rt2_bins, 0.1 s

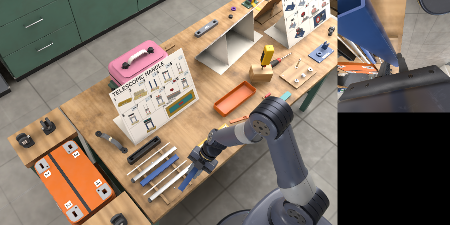R 440 141 926, 7 48 -88, -95 -22 -19, 23. Base. Camera 109 549 2189, 42 -35 -84, -65 -76 0

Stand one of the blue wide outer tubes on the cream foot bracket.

0 130 110 134 113 116 137 255 128 128 128
